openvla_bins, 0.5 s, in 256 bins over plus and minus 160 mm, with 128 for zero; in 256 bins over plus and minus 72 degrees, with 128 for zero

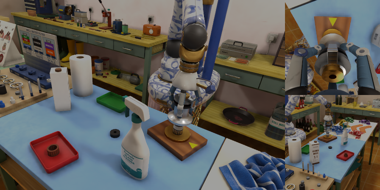R 136 52 713, -6 89 46, -98 3 -20, 46, tips 0 -31 146, 29 15 146, -25 15 146. Base. Camera 502, 6 -88 -47

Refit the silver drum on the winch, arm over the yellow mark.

128 132 132 128 129 128 56 128 128 128 128 128 128 128 128 128 128 128 128
